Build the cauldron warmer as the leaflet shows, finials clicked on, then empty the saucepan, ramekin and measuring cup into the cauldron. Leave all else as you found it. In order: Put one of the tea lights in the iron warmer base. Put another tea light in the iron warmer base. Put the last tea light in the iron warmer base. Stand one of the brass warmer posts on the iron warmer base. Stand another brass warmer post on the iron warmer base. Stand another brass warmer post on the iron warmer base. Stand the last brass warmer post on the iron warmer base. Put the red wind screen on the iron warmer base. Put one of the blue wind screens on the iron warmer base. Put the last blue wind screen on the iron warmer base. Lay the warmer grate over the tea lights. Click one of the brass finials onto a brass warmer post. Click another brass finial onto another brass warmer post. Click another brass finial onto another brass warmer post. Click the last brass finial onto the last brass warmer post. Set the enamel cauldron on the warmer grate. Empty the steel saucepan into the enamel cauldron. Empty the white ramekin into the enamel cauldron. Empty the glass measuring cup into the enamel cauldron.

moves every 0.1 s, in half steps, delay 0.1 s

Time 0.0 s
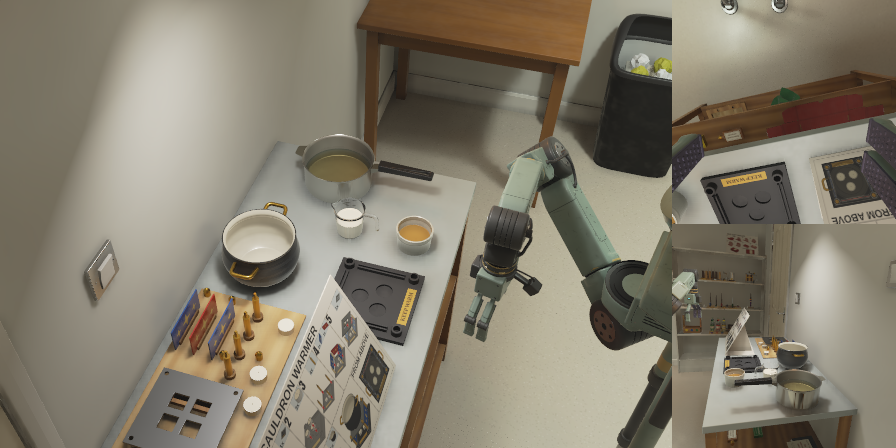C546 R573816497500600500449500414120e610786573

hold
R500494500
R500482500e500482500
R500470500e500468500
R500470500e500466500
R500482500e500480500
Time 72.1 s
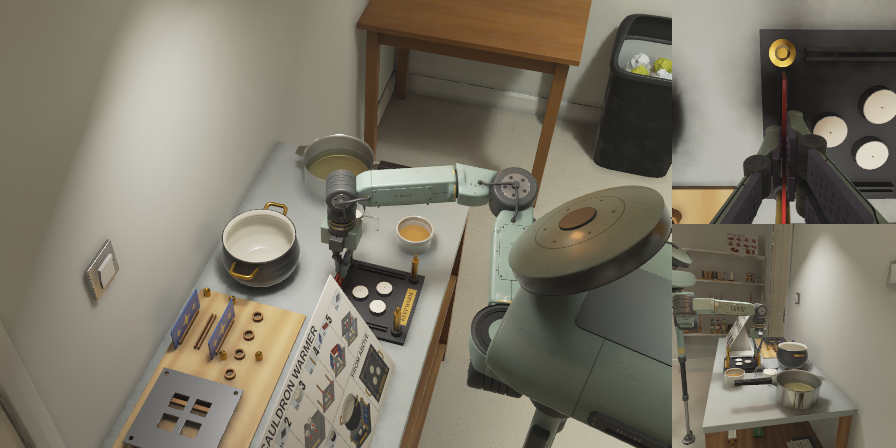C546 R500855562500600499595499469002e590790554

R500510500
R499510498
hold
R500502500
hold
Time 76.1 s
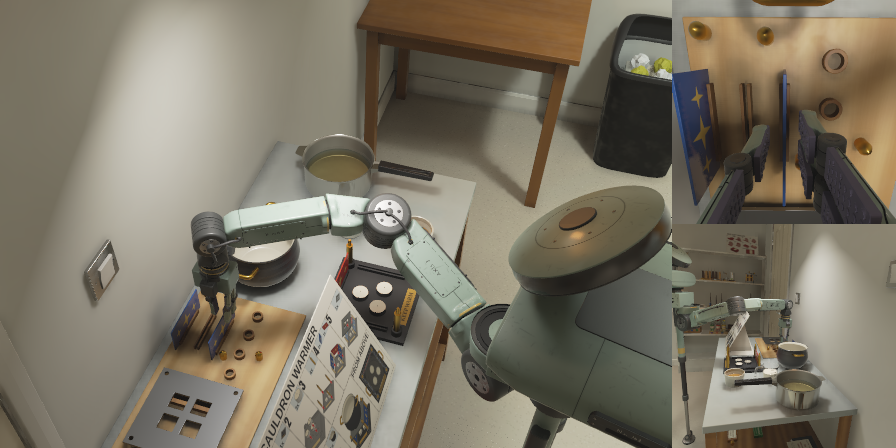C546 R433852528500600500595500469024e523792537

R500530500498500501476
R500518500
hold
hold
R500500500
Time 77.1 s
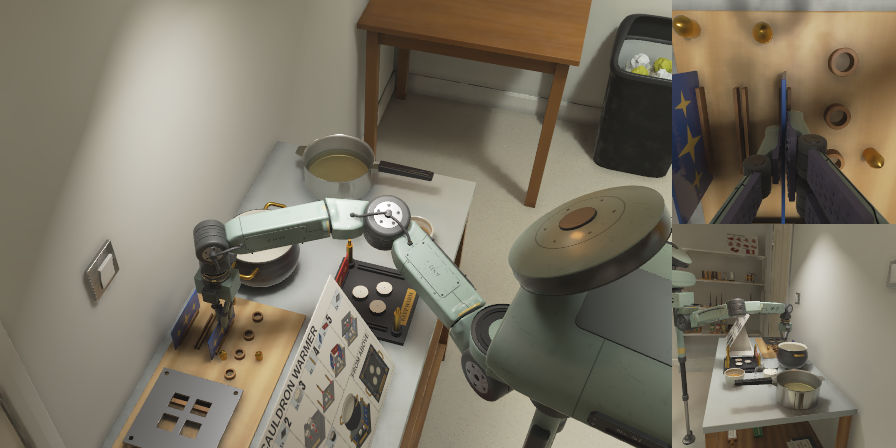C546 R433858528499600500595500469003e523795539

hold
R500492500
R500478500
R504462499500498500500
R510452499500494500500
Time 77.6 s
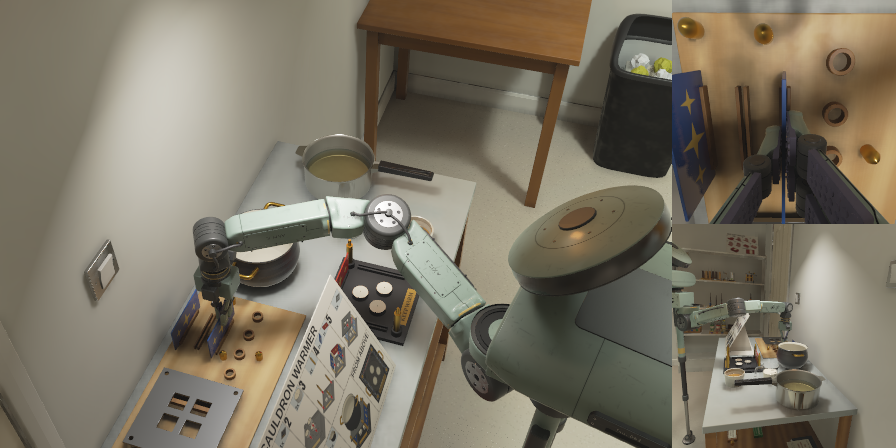C546 R433855528499600500595500469002e523794539

R528450502502486499500
R551454501500476500500
R571458503500470500500
R580458505500464500500
R583458508499462498500
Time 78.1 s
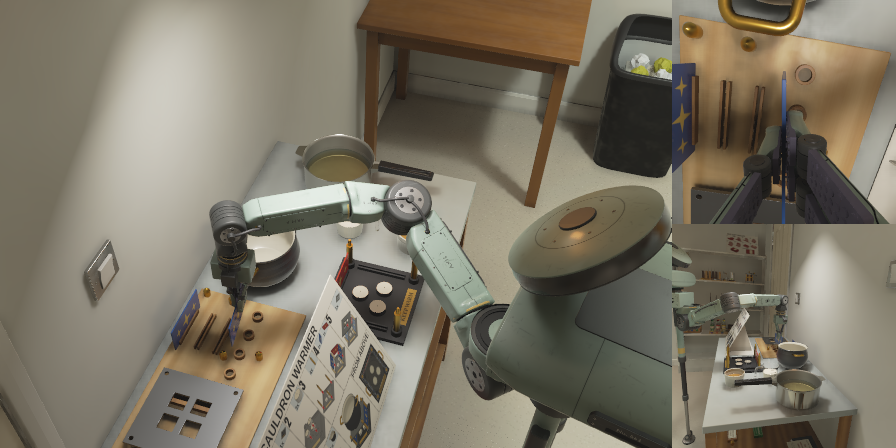C546 R445843528499600501599501488002e533787542

R586462511499460498500
R582466517499460498500
R581468521500460497500
R580472524500462497500
R579476528499462498500
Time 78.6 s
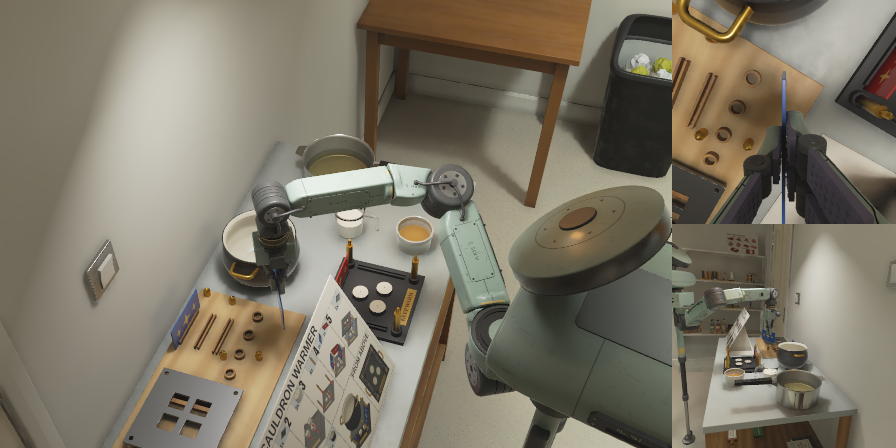C546 R467834533499600501597501524002e554782548

R578480534499460498500
R576484538499460498500
R576486540502460499500
R576488546502460499500
R574492550499462498500
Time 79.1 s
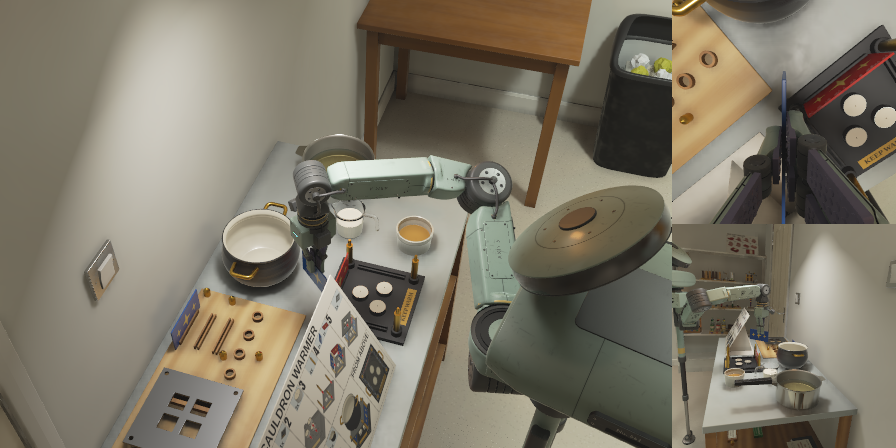C546 R487829542499600501583501556002e574784552

R572496554499462498500
R569500557499462498500
R570504561502460499500
R569506563502460499500
R570508567502460499500
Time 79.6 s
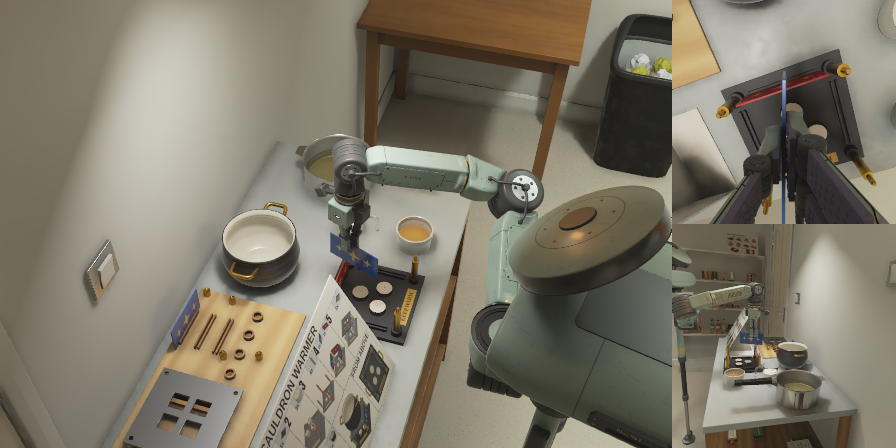C546 R506829557499600500558500582002e591791554

R563508562500464500500
R556510557500468500500
R542528540502476499500
R526556525502486499500
R509578511502494499500
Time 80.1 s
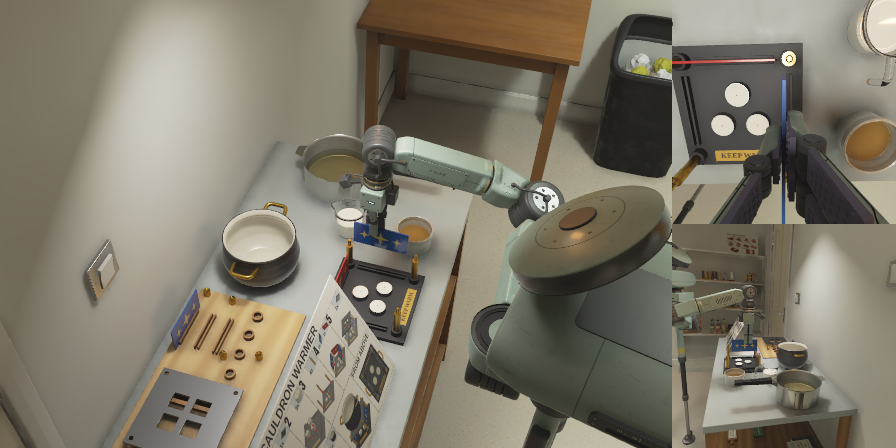C546 R520834571499600500533500595002e604799554

R501588504
R500578500
R499552498
R500526500
hold
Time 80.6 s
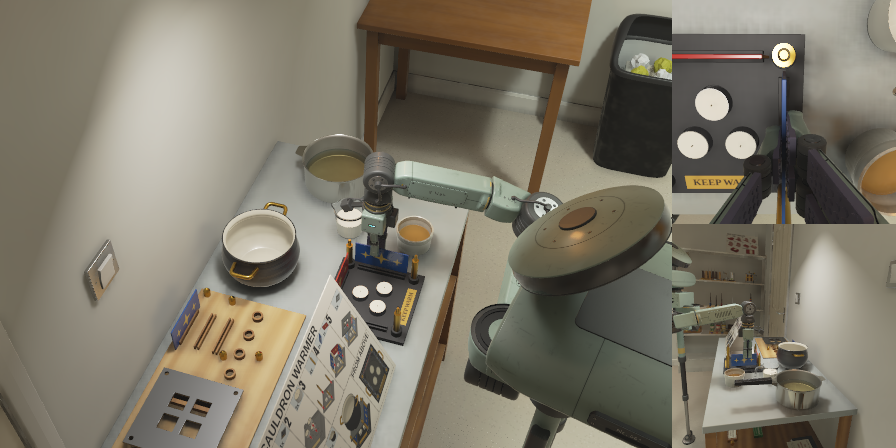C546 R520852572499600501531500595002e607809555

hold
hold
R502500499499500498500
R502504499
R501508502497498497500
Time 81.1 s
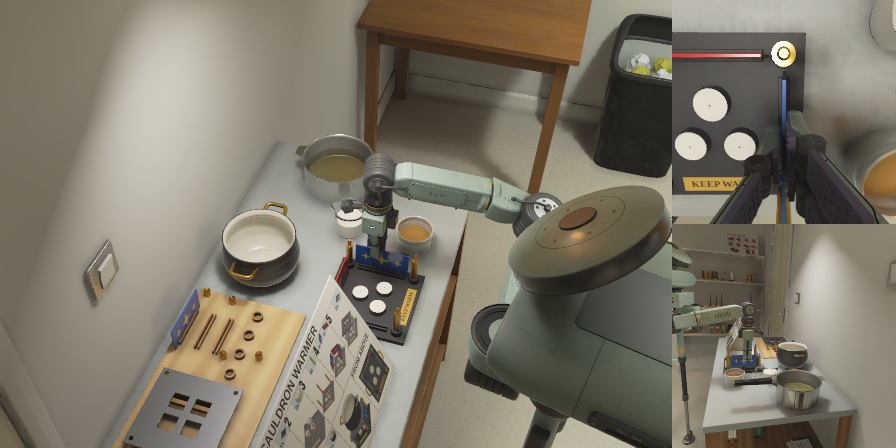C546 R521853572500600500531500595002e607810555

R501510502
R500508500
hold
R499500498
R499500496
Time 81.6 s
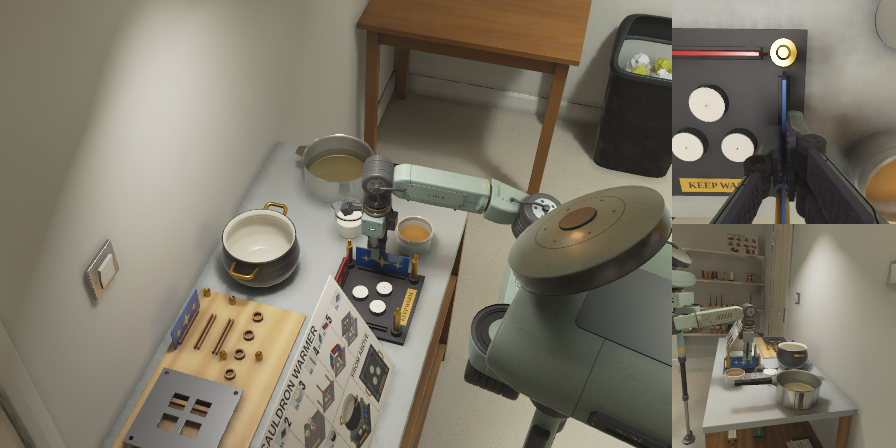C546 R521854572501600499530500595002e607811555

hold
R499502498
R500506500
R500510500
R500512500
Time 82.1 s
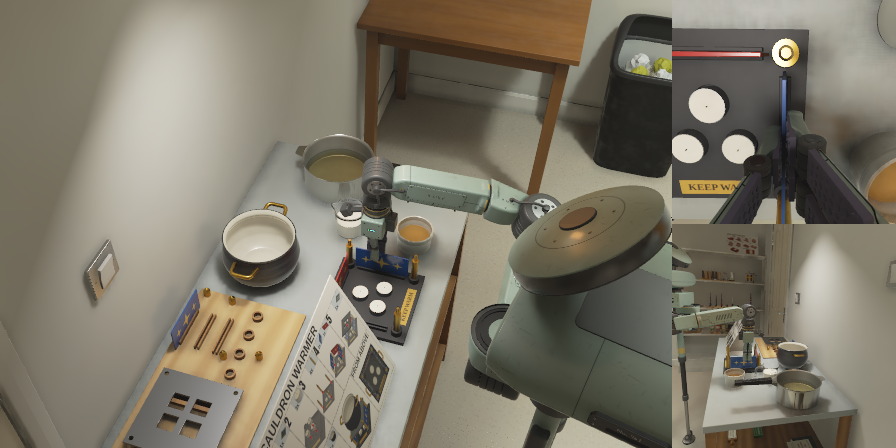C546 R521855572501600500531500595002e607811555

R500510500
hold
hold
R500502500500500500510
hold
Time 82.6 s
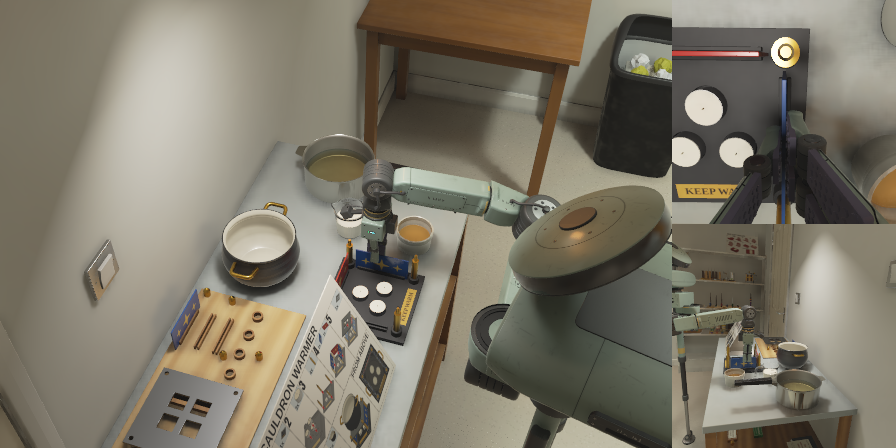C546 R521857572501600500530500595003e607812555

hold
hold
R500496500
R500486500
R500472500500500500508
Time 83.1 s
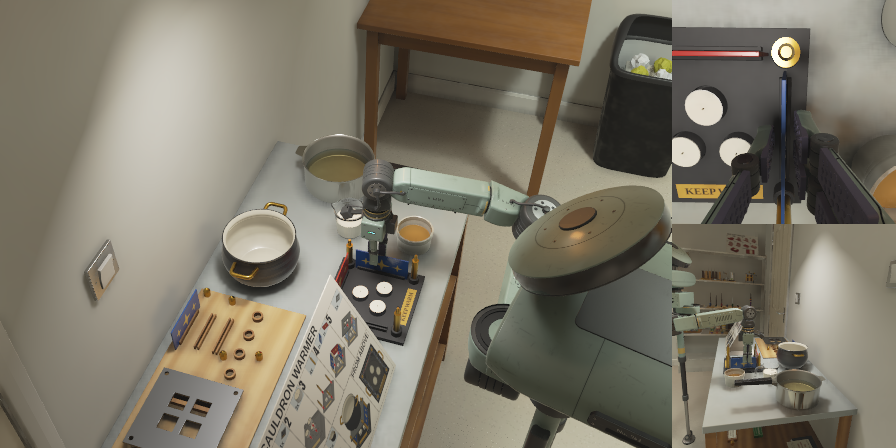C546 R521857572501600499530500595016e607812555

R496452498500502500500
R488440495500506500500
R469450485497514500500
R448468476497522500500
R428476467498530501500
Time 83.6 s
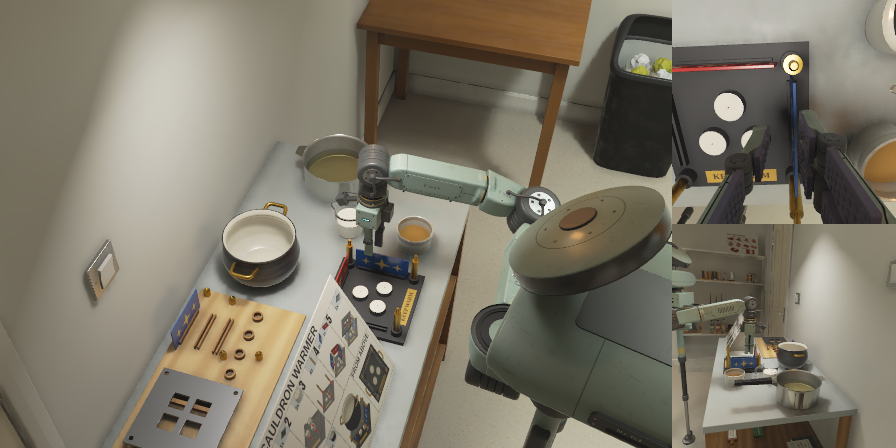C546 R516845570501600498537501593024e604805555

R420478461498534501500
R417480460498536501500
R412482461500538503500
R411486463500538503500
R414488463500538503500
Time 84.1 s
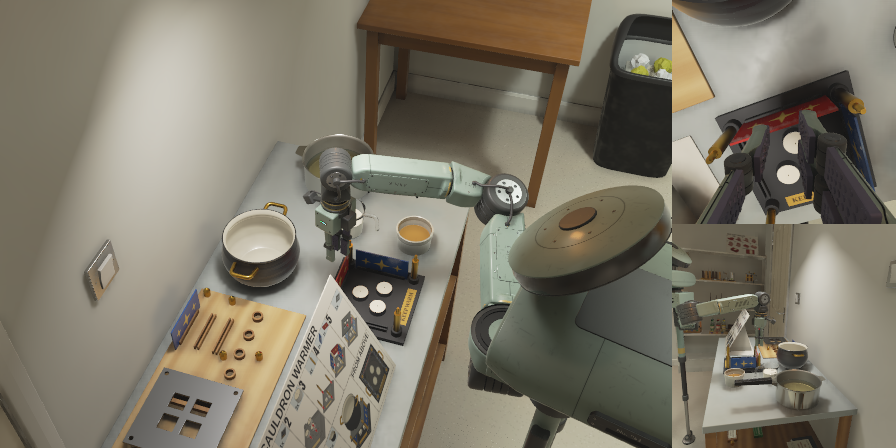C546 R494839560499600498565502576024e585798557

R413490466500538503500
R411490466500538503500
R413494469500538503500
R410496468500538503500
R412500470500538503500
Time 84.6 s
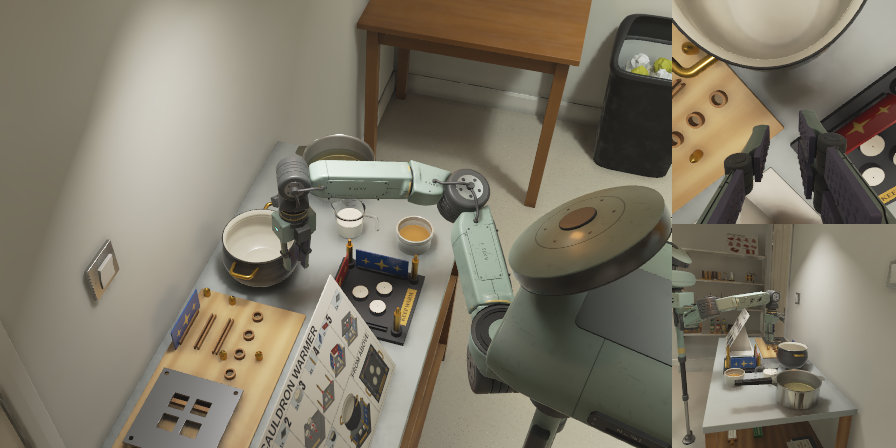C546 R471837550497600498587504549024e564792555

R409502470500536503500
R409502472500536503500
R410504474500538503500
R411508475501538504500
R410510477501536504500
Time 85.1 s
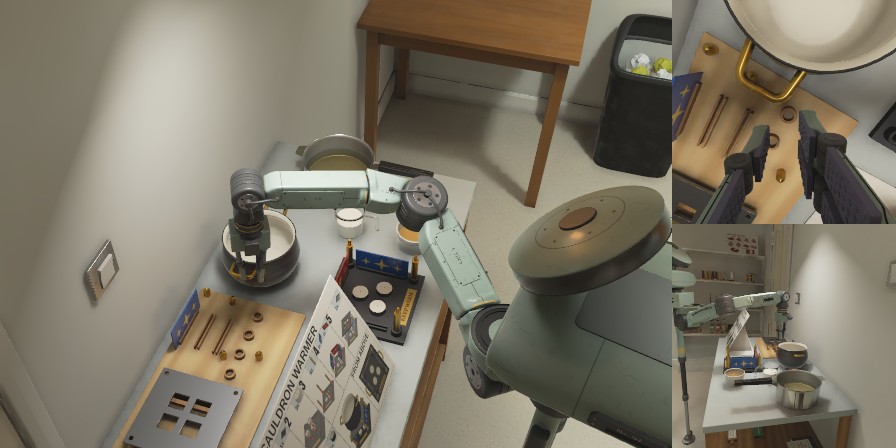C546 R447838542495600498598505517024e542791548

R407514477500538503500
R408516478501538502500
R409518480503536503500
R411520481503536503500
R427524485501530504500
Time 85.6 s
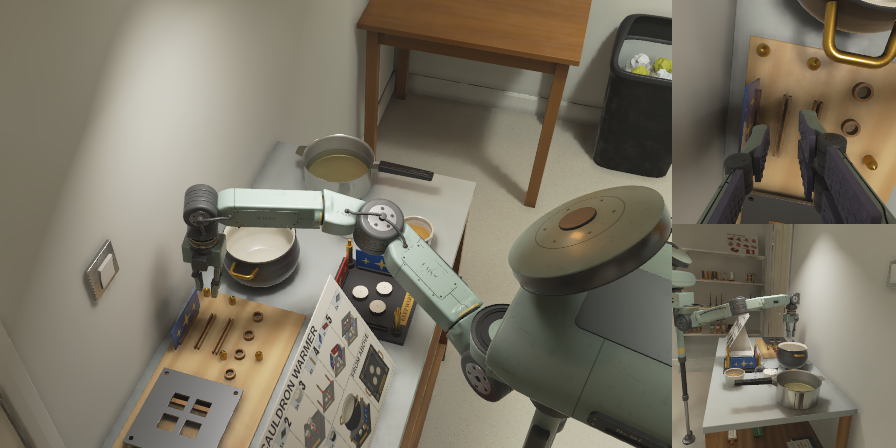C546 R423841536493600501598507483024e519794535

R446528488500522503500
R472528498501512502500
R489528499
hold
R498506501
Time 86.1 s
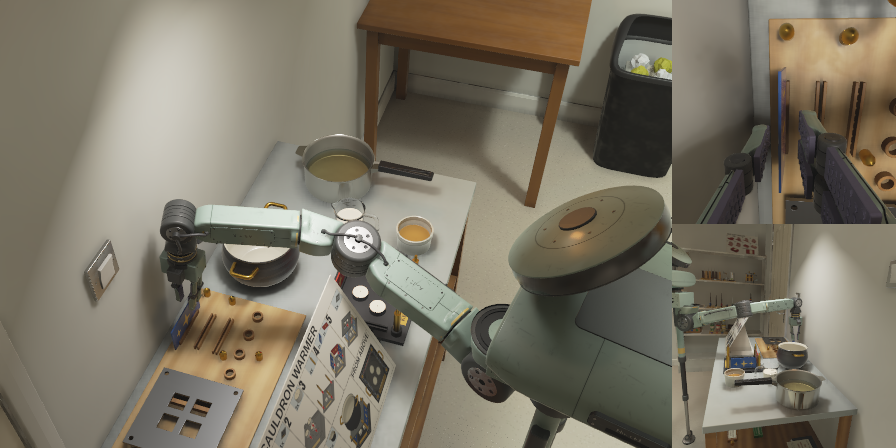C546 R413848534493600502595508469024e507799525

hold
hold
hold
R501502502
R501512502
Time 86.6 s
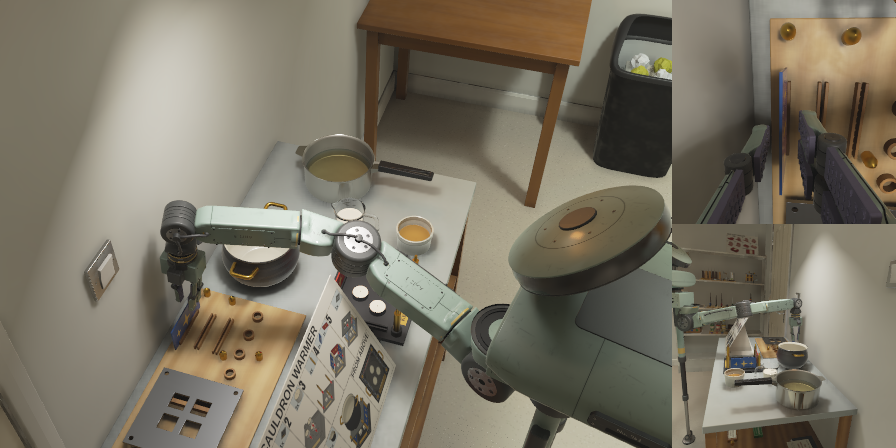C546 R413848534492600502595508470024e507800525

R501524502501502502500
R500536500
R498538501
R500534500
R500524500500500500476
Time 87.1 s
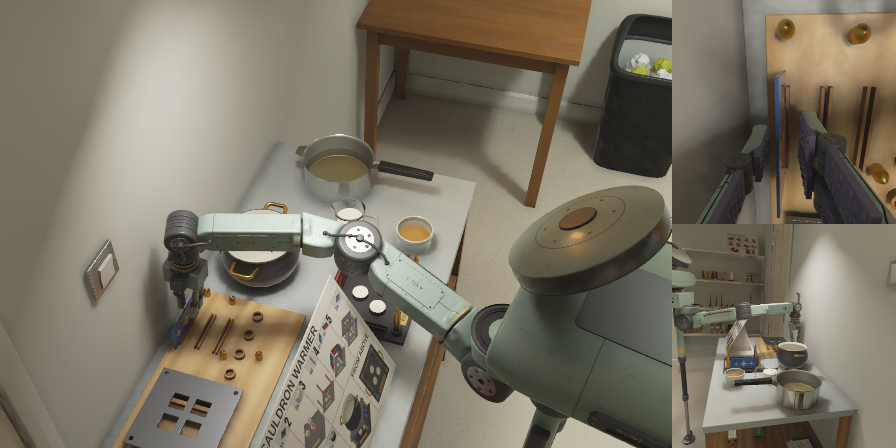C546 R413856534492600503595509469024e508802527

R500512500
hold
hold
hold
hold
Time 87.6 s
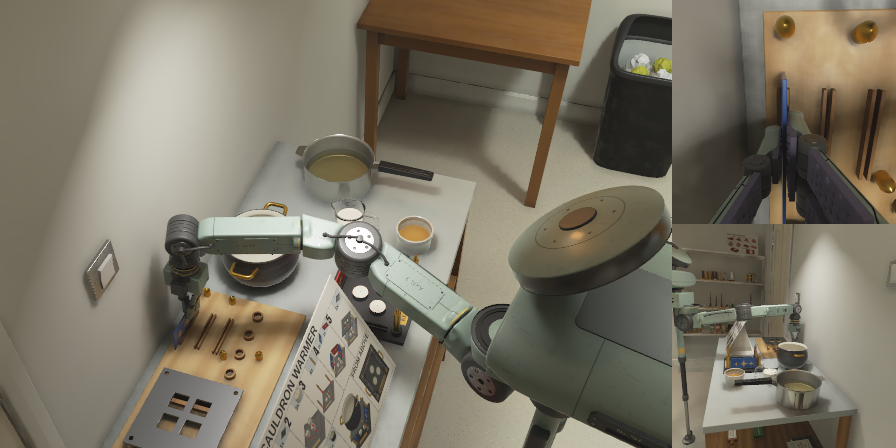C546 R413858534492600503595509469003e508803528

hold
hold
R500496500
R500484500
R502464499
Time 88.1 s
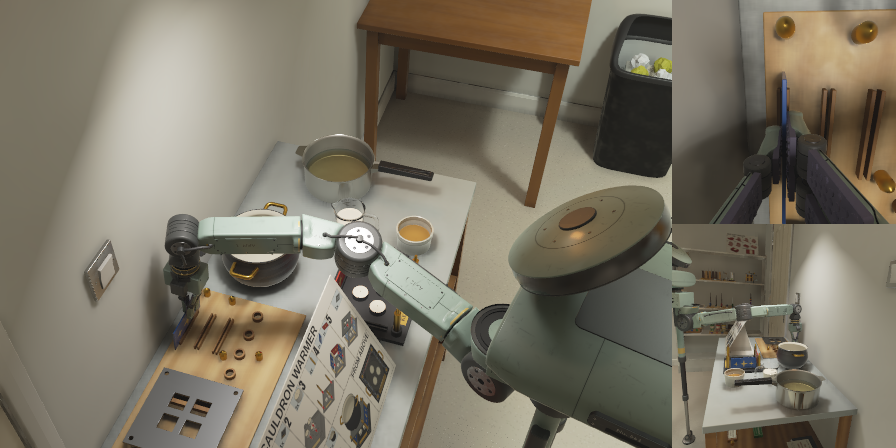C546 R413858534492600503595509469002e508803528

R507436499500496500500
R517416499500490500500
R539414496500482497500
R557432493500472497500
R571452495499466498500
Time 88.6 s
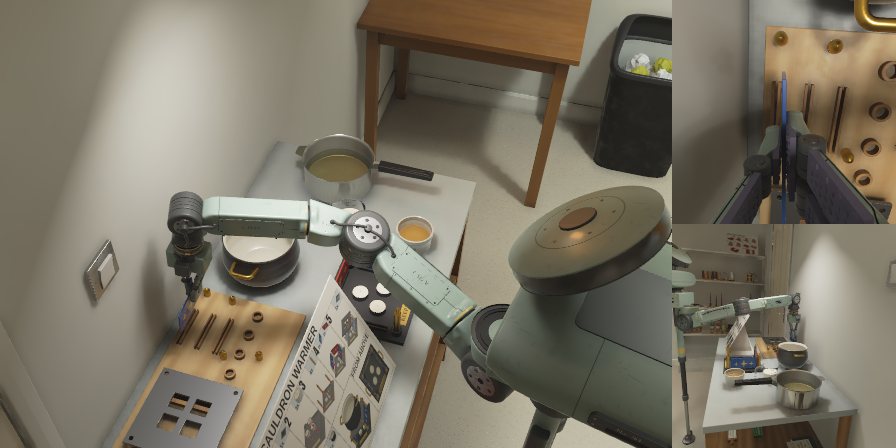C546 R419840534492600502597508478002e511795528

R579468494497462497500
R581474494499460496500
R580476493499460496500
R581476494499460496500
R584480494499460496500
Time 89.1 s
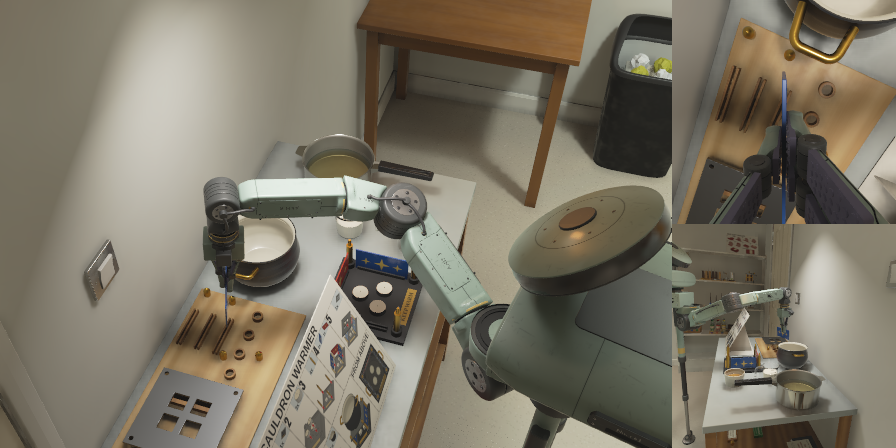C546 R439831532493600500599507513002e530788540

R583482496500460497500
R584486497500460497500
R584488497499460496500
R584492497499460496500
R585496499500460497500
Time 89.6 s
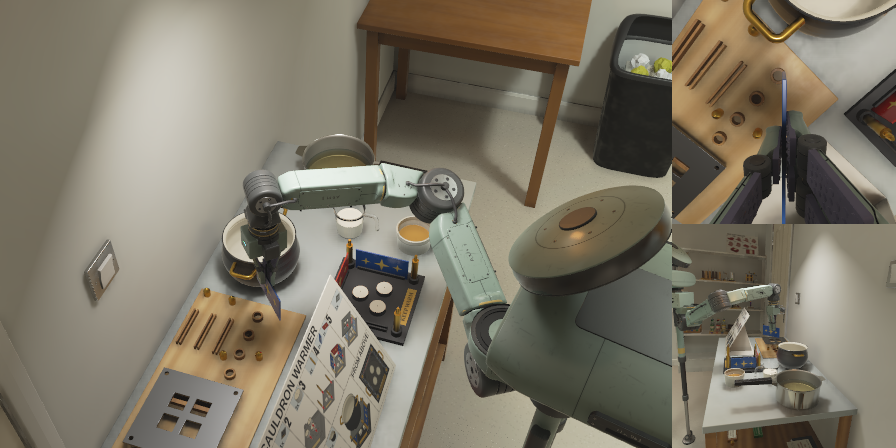C546 R461827531496600499588504547002e549785548

R584498500500460497500
R584500500500460497500
R584504503500460497500
R585506504500460497500
R585506504502462496500
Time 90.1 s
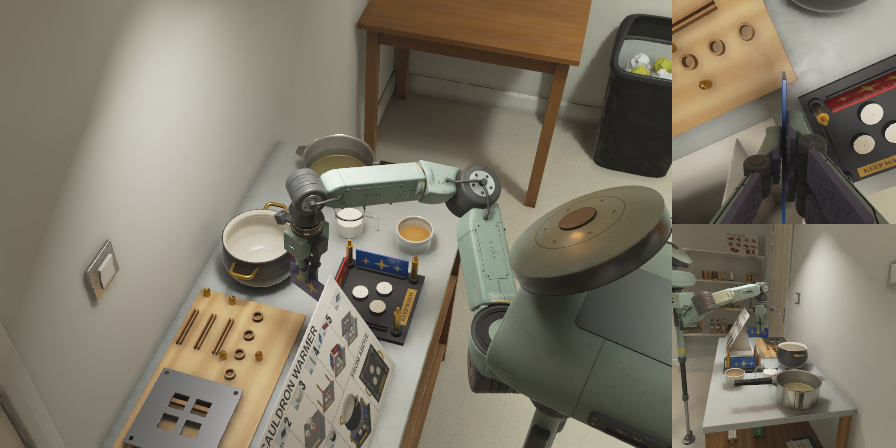C546 R483827532497600499566503575002e568787553

R586506503502460496500
R584508503500460497500
R572510502500466497500
R561522501500472497500
R538548502500482497500
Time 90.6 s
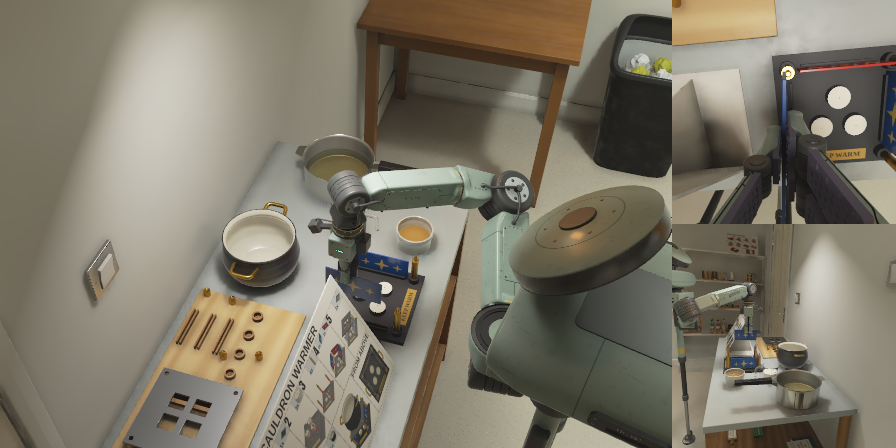C546 R504829533499600501537500593002e587794556

R520574502499490498500
R508590501
R502586499
R499564498
R500536500
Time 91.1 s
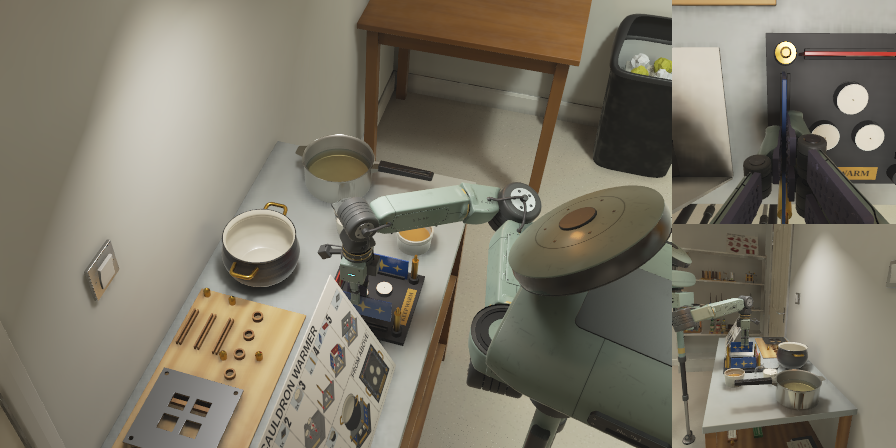C546 R508849533500600500531500595002e593805558

R501516502
hold
hold
hold
R499502498502500499500
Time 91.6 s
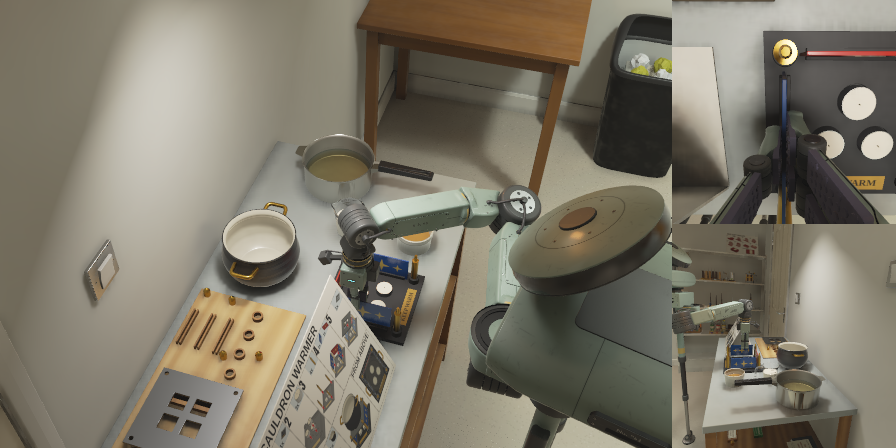C546 R508852533500600500531500595002e594807558

R499508498
R497510500
R497510500500500497500
R500508500
R500506500500500500500
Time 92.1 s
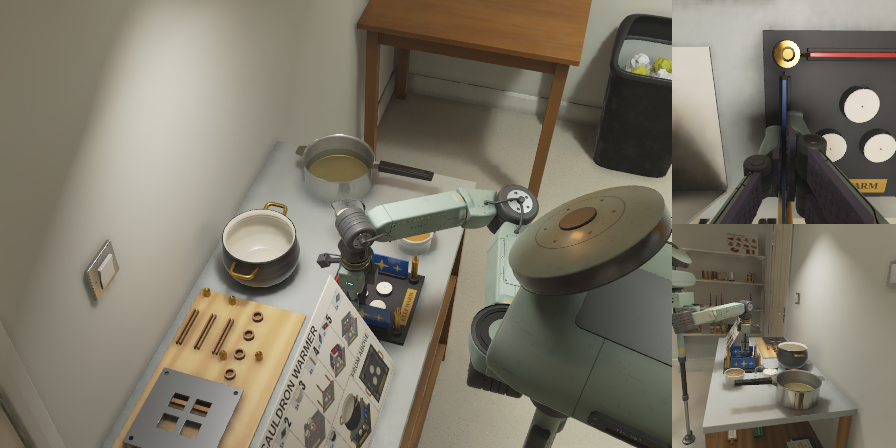C546 R508854533501600501531499595002e593807558

R501502502
R500502503
R501502504
R501504504
R500506500
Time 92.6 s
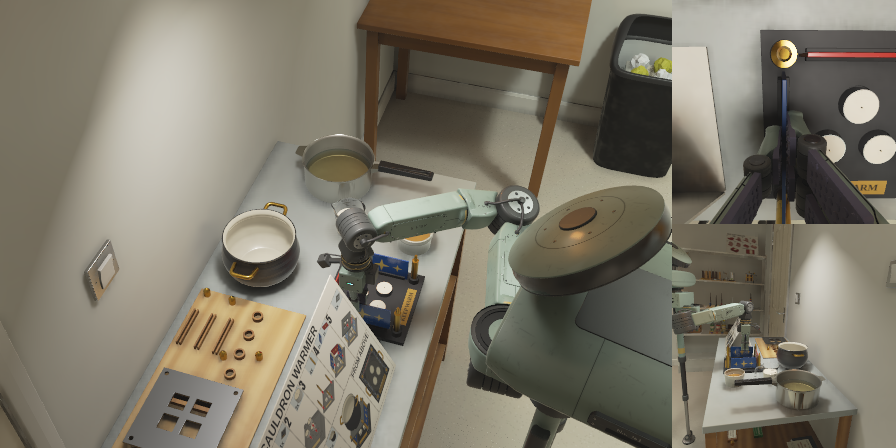C546 R508855534501600501531499595002e593808558

R500506497
R500508497
R500510500
R500508500
hold
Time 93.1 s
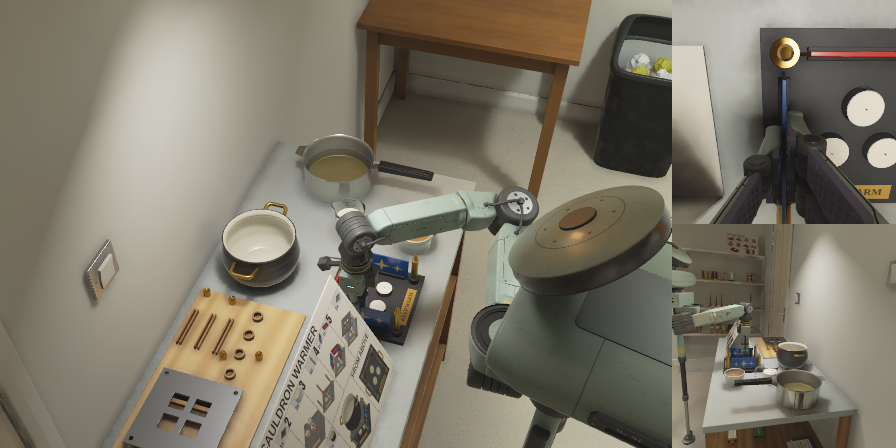C546 R508857533501600501531499595002e593809559

R500502500
hold
R498502501500500500510
hold
hold
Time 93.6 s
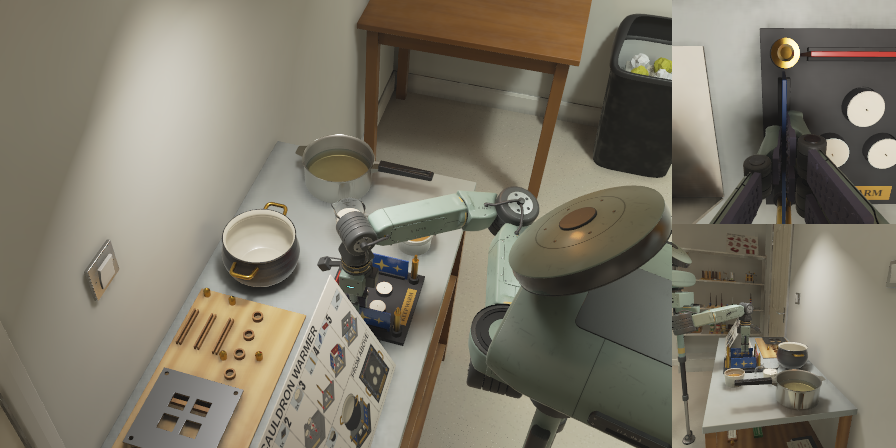C546 R508857533501600501531499595002e593809559

R500502500
hold
hold
hold
hold
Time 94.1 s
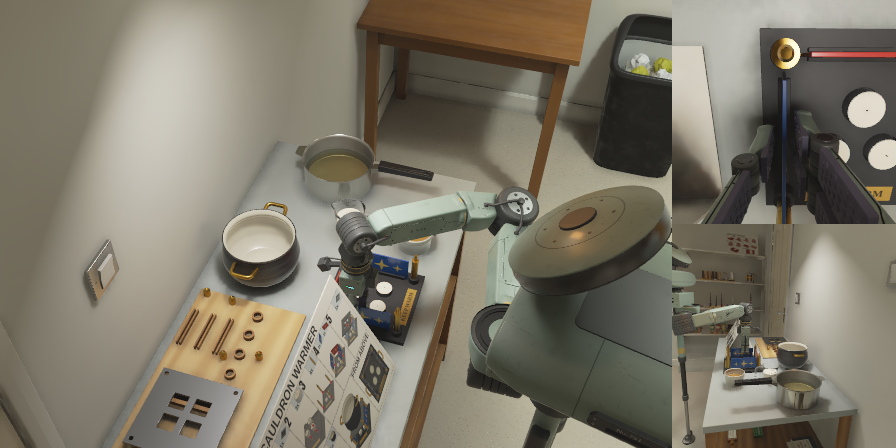C546 R508858533501600501531499595016e593809559

hold
R500490500
R500478500
R500452500
R500426500
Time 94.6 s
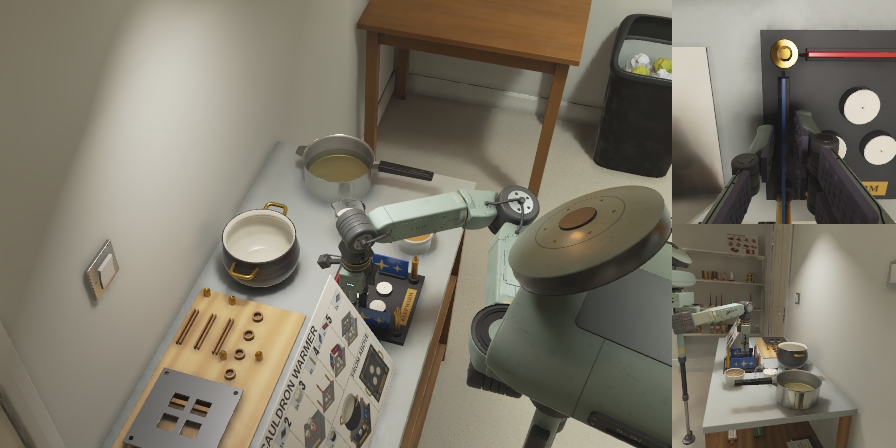C546 R508854533501600501531499595016e593808558

R497404500
R494396500500502500500
R481406496499508498500
R461428491499516498500
R437462488500526500500
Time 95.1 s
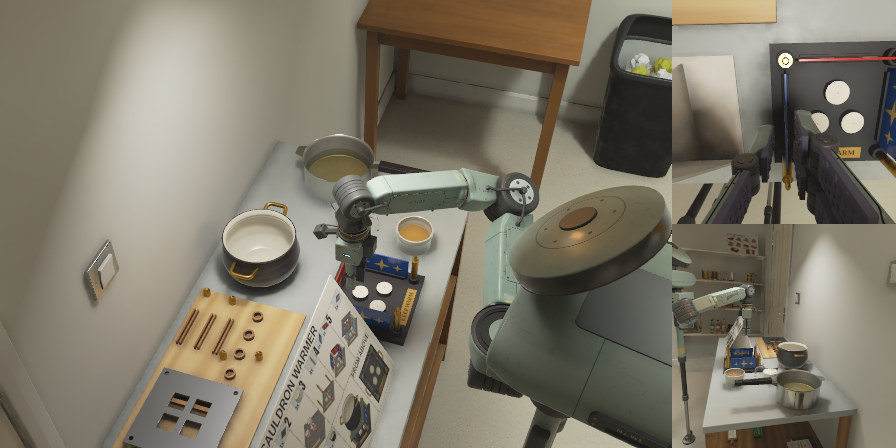C546 R505830533501600500535499594016e590795556

R419488485500532500500
R409504482500536500500
R405510478501540502500
R408514475501540502500
R413514471501538502500
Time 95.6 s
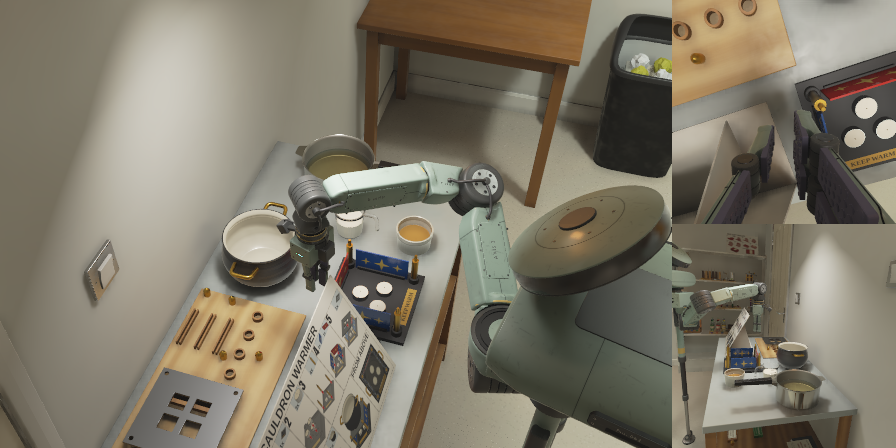C546 R483828528501600500562499578016e570785553

R415516467501538502500
R417516463501540502512
R422518461501540502500
R427520457500540503524
R429522450500540503500
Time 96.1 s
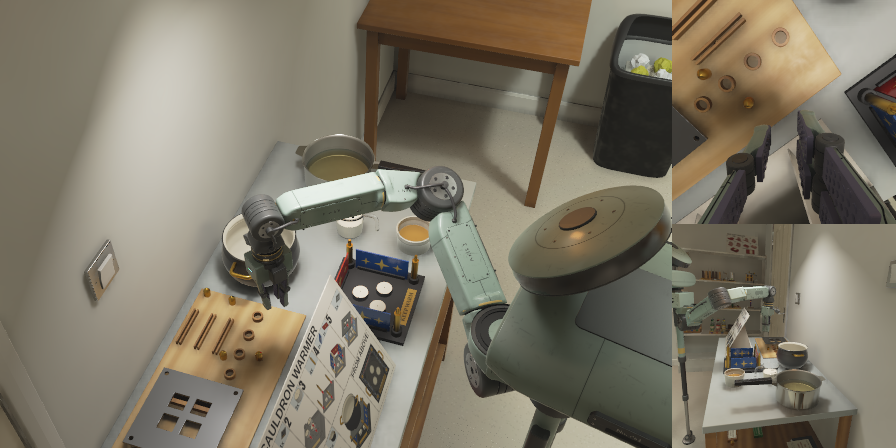C546 R462832518502600500585498552026e548781546

R434522446501538502523
R438522442501538502500
R441524437501540502518
R446524433500538503500
R448526429500538503522
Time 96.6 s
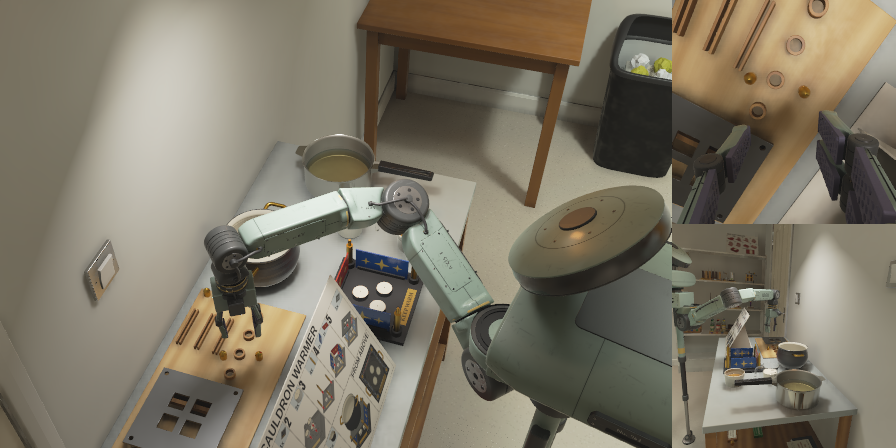C546 R445838502501600500598499518059e530781536

R452528425501538502500
R454528421501538502519
R458528420500538503500
R461532420498538501521
R470546434500530500500
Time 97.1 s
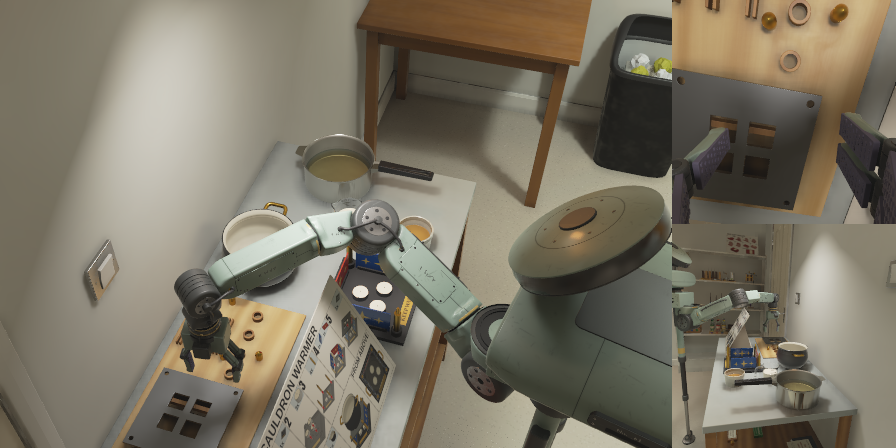C546 R433845482501600500599499483092e515783524

R477564451501522502518
R488562473500512503500
R494546490498506501500
R499524498
hold
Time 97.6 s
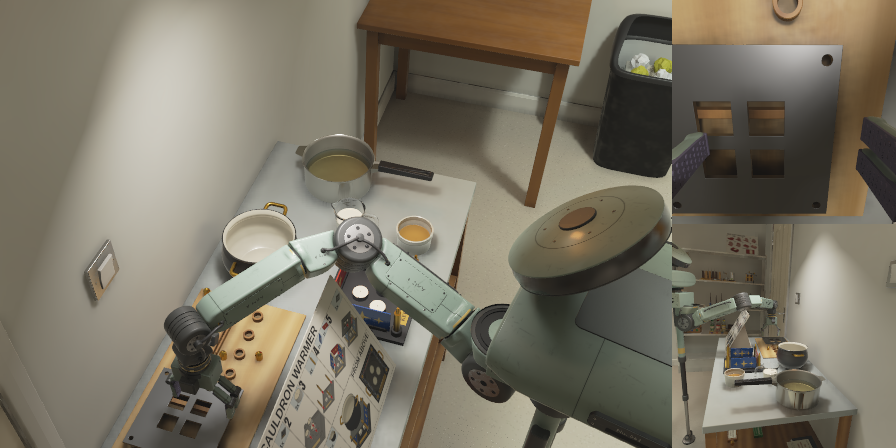C546 R429859473501600500595499469114e507788518

hold
hold
hold
Re504478489
Re506458476
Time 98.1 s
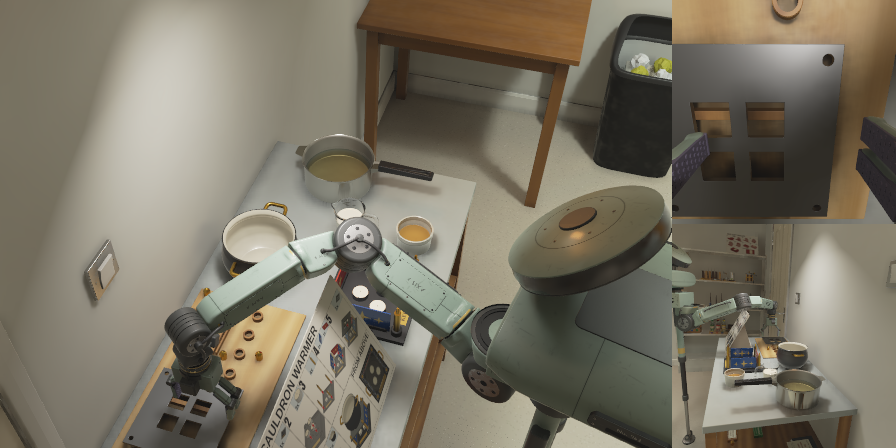C546 R429859473500600500595500469114e507789518

Re508452469
Re507458471
hold
hold
hold
